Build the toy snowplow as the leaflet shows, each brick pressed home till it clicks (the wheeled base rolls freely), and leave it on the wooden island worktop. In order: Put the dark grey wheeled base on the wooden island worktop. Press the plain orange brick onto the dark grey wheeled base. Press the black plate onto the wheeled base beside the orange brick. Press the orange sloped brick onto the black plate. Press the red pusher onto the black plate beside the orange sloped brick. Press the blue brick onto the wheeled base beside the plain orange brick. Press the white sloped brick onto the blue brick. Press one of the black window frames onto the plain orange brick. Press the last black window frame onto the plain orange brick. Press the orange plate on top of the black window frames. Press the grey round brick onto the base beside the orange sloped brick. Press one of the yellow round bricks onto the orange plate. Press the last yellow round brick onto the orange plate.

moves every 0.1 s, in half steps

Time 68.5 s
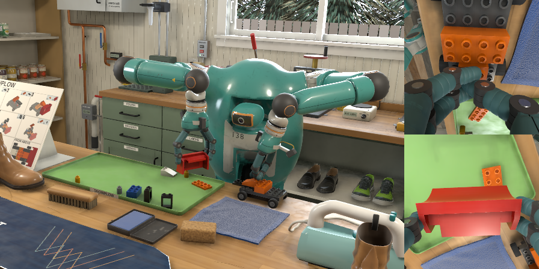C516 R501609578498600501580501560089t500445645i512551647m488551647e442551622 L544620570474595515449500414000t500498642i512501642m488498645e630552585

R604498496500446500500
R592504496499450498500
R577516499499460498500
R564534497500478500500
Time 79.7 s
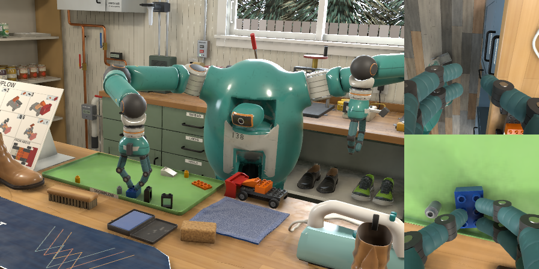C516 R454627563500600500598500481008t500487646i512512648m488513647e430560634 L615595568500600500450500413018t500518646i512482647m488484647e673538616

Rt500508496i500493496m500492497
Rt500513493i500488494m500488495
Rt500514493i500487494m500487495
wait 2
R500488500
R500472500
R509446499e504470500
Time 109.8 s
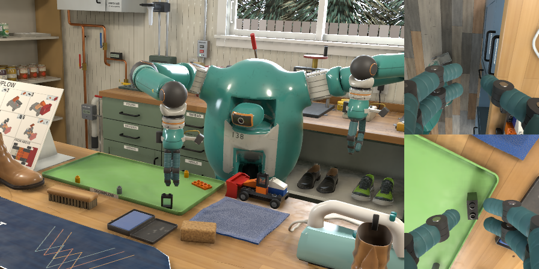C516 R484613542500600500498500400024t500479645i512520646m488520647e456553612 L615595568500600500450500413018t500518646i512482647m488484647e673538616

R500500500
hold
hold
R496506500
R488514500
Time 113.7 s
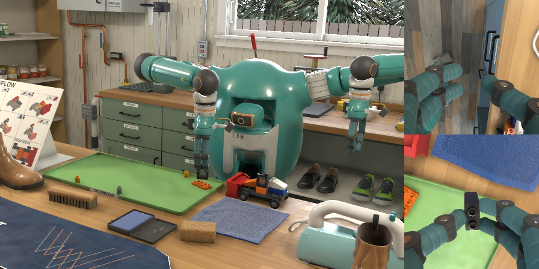C516 R507605552500600498481498402010t500487645i512514647m488513647e459546612 L615595568500600500450500413018t500518646i512482647m488484647e673538616

R614476542497522499500
R615482544499522498500
R614480542499522498500
R613480540498526501500e569474485
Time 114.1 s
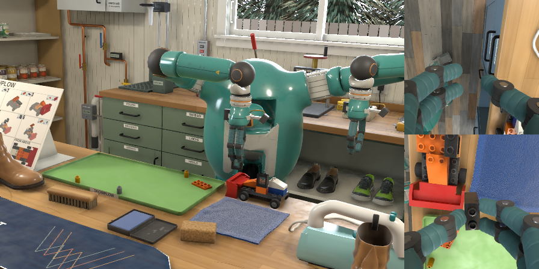C516 R533601561500600497465497406010t500487645i512514647m488513647e470542608 L614595568500600500450500413018t500518646i512482647m488484647e673538616

R610484540498528501500e575472488
R595494535499520498500
R579502528499512498500
R549512519
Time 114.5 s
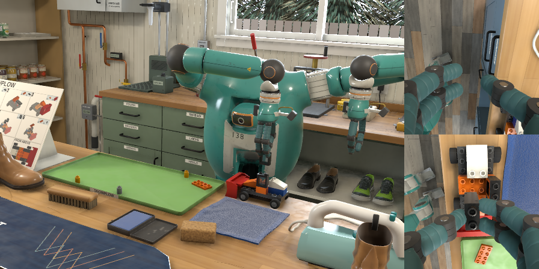C516 R553600569499600496453496412009t500487645i512514647m488513647e486539606 L615595568500600500450500413018t500518646i512482647m488484647e673538616

R524514508
R509510504
hold
hold
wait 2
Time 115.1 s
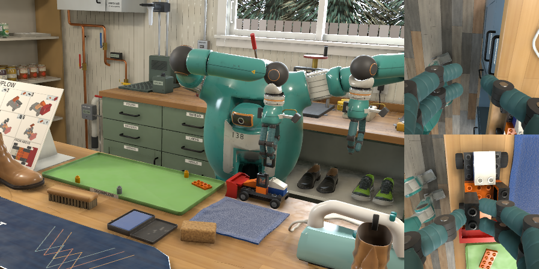C516 R555602569499600496453496412009t500487645i512514647m488513647e488540605 L615595568500600500450500413018t500518646i512482647m488484647e673538616

hold
Rt500519491i500482492
R499500498
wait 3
R501508502
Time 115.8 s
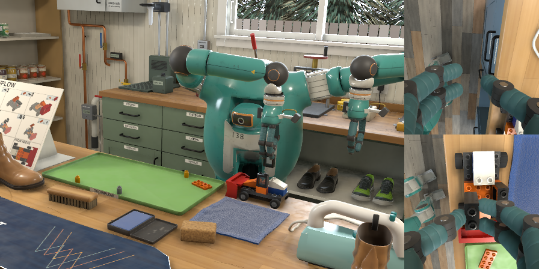C516 R554602569499600496453496412010t500487645i512514646m488513647e488540605 L615595568500600500450500413018t500518646i512482647m488484647e673538616

R502516503501500502500
R500528504
R501536502
R500536500
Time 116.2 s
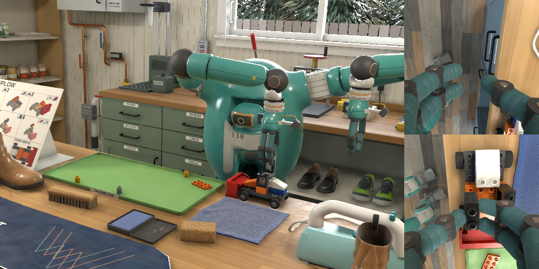C516 R555607570498600496453496412010t500487645i512514646m488513647e488543604 L615595568500600500450500413018t500518646i512482647m488484647e673538616

R501528497
R502520499
R500512500
R500506500
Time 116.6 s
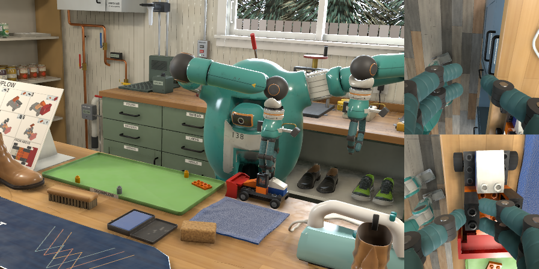C516 R555612569498600496453496412010t500487645i512514646m488513647e488545603 L615595568500600500450500413018t500518646i512482647m488484647e673538616

hold
hold
R500502500498498501500
R500504500
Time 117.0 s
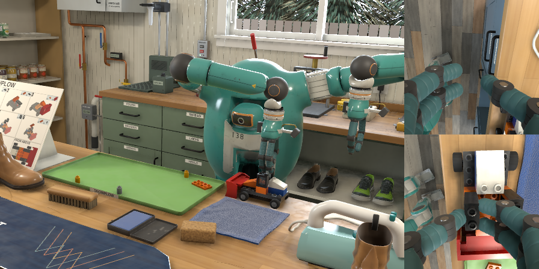C516 R555613569498600495454495412009t500487645i512514646m488513647e488545603 L615595568500600500450500413018t500518646i512482647m488484647e673538616

R501504502498498501500
hold
R500502500
R502504499
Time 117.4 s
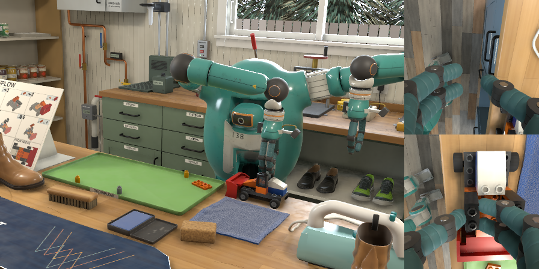C516 R555613569498600495454494411009t500487645i512514646m488513647e488545603 L615595568500600500450500413018t500518646i512482647m488484647e673538616

hold
hold
hold
R497506499
R497510499
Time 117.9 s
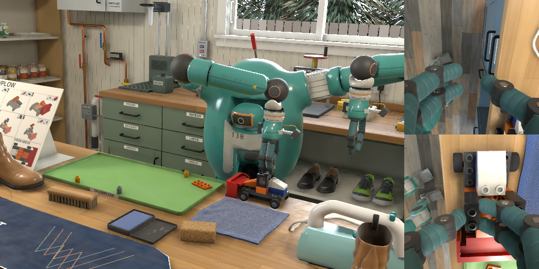C516 R555614569498600495454494411009t500487645i512514646m488513647e489546603 L615595568500600500450500413018t500518646i512482647m488484647e673538616

R500512500
R500514500
Re503498501
hold
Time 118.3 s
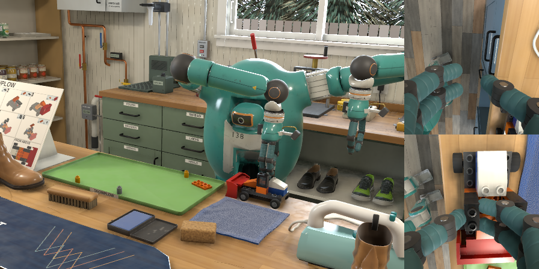C516 R555614569498600494454494411009t500487645i512514646m488513646e489546603 L614595568500600500450500413018t500518646i512482647m488484647e673538616

hold
hold
hold
R498506501t500510496i500491497m500491497
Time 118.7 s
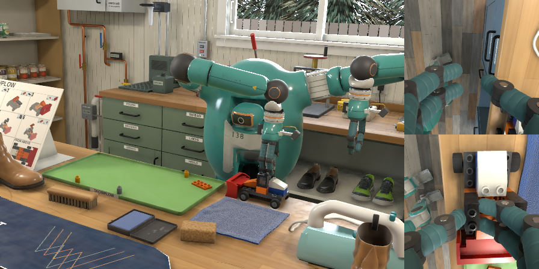C516 R555614569498600494454494411009t500487645i512514646m488513646e489545603 L614596568500600500450500413018t500518646i512482647m488484647e673538616

R500502500t500501500i500499500m500499500
R500502500t500499500i500501500m500501500
Rt500498500i500503500m500503500
Rt500497500i500504500m500504500
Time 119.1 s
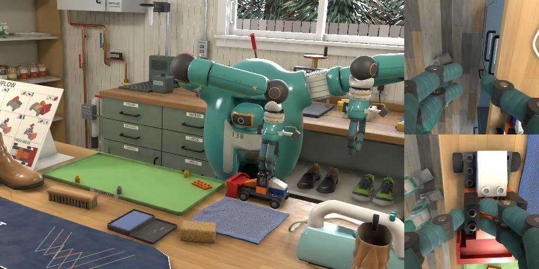C516 R555614569498600495454494411014t500484646i512516647m488515647e489545603 L615595568500600500450500413018t500518646i512482647m488484647e673538616

R500498500t500495500i500505500m500506500
R500488500t500495500m500504500
R497476499t500500499i500498500m500499500
R483462503t500502500i500497500
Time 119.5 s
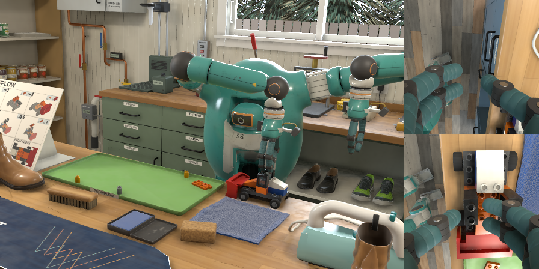C516 R554611569498600495454494411021t500480645i512519647m488519647e489544604 L615595568500600500450500413018t500518646i512482647m488484647e673538616

R465456508500502500500
R431468518502512499500
R401482527503524498500
R389494530506528498500e396486534
